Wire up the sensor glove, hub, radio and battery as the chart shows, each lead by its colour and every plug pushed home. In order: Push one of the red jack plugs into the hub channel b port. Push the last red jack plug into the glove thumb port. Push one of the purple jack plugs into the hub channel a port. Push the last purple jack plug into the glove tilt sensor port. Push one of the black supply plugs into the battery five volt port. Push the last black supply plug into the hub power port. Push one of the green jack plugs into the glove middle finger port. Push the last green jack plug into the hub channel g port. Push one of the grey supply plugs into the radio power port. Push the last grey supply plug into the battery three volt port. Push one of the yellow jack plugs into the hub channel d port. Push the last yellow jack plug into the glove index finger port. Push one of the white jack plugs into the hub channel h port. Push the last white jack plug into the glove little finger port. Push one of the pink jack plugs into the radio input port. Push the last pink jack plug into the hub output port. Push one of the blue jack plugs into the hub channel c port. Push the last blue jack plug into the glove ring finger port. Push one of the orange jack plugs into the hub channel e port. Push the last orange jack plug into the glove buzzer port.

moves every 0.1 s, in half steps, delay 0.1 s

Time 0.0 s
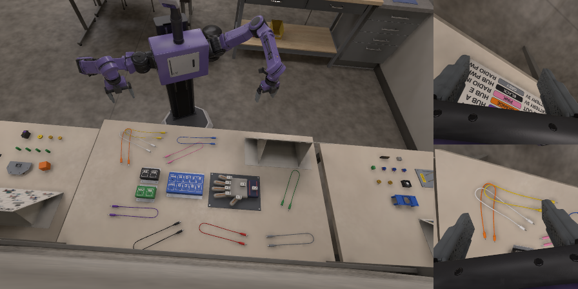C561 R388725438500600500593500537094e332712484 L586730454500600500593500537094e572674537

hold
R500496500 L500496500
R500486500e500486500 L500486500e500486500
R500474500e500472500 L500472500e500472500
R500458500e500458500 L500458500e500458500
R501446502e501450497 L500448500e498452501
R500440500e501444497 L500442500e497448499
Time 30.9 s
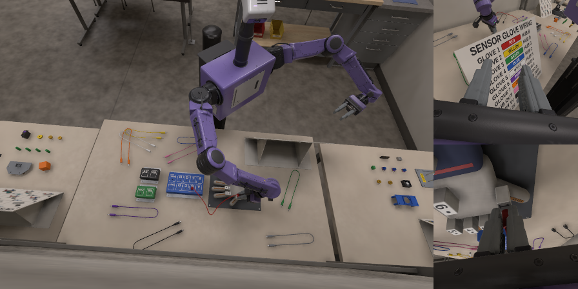C561 R549772319446584502494499400010e508683330 L674710412417524450449500586038e660664488

R500496500
hold
hold
hold
R500498500500500500510
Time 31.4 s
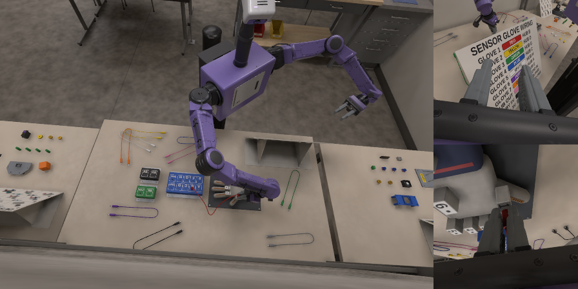C561 R549772319447585503494499400010e507683330 L674710412417524450449500586038e660664488

R500498500500500500509
hold
R503494501
R509484500
R520464500
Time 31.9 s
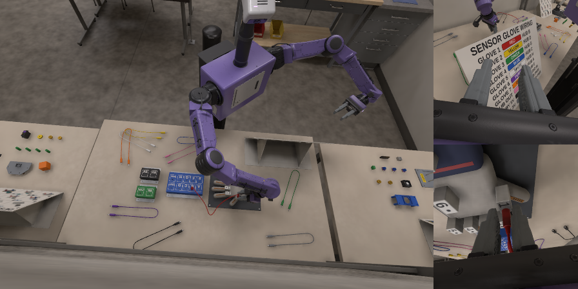C561 R550771319447585502494499400019e507682330 L674710412417524450449500586038e660664488

R528448498499502498500
R532434494491512491500
R528428489482524484503e474472496
R509428476473540479500
R482432464469550481503
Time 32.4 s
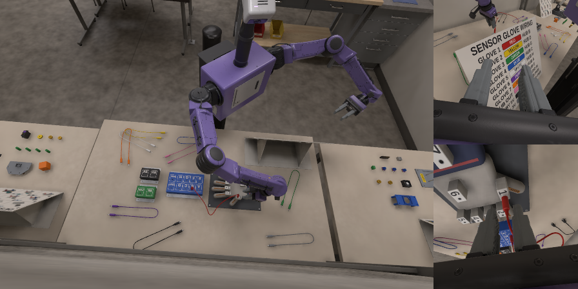C561 R556756317455589501481491402022e504675330 L674710412417524450449500586038e660664488

R446440450468560482500
R423444441466566483505
R403450432465572485500
R395452427466576487503
R386454428469576490500
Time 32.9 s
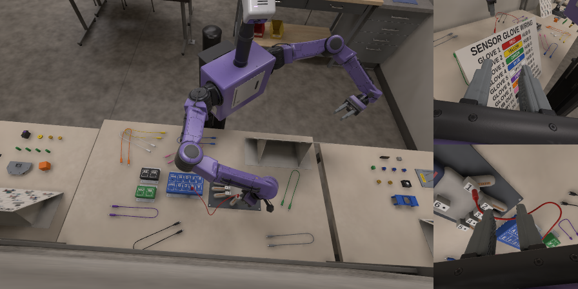C561 R541744305466594497437475426033e479671331 L674710412417524450449500586038e660664488

R384458432472574491500
R380464442474570492500
R373472452477570493503
R366482466479568496500
R361490475479566498500
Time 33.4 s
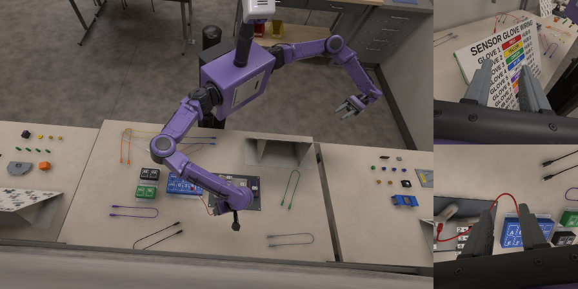C561 R513736291471596494406471480036e457674340 L674710412417524450449500586038e660664488

R357496485483562501500
R355500489484560503500
R354502492485558507500
R354500492486556508500
R351500491487554510500e457526550
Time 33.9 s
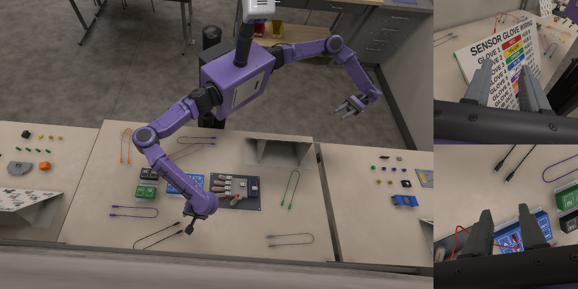C561 R481735288469595496409471530036e440683354 L674710412417524450449500586038e660664488

R351500491486552513500e465516544
R350502493487548515500e471514542
R354506498486546517500
R357516505487546519500
R361526512486544522500
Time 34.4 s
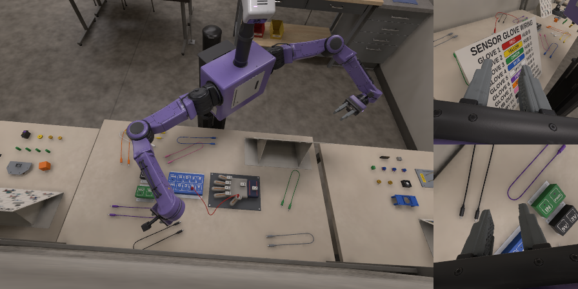C561 R447736287459591500432470566036e433687364 L674710412417524450449500586038e660664488

R368542523485542524500
R372556533483540525500
R378568542479538527500
R380574545478536530500
R383576546476534530500
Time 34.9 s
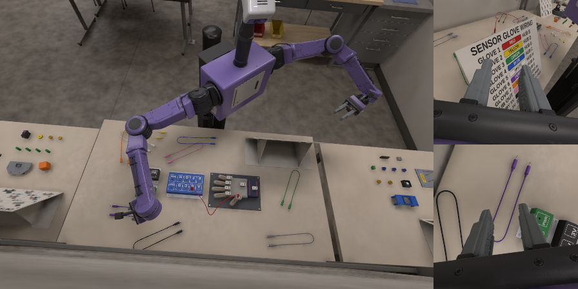C561 R418747293444583504464471589036e429693374 L674710412417524450449500586038e660664488

R385576546476532529500
R389578546471530528500
R394580543469528529500
R409578537471524528500
R427572528475520527500
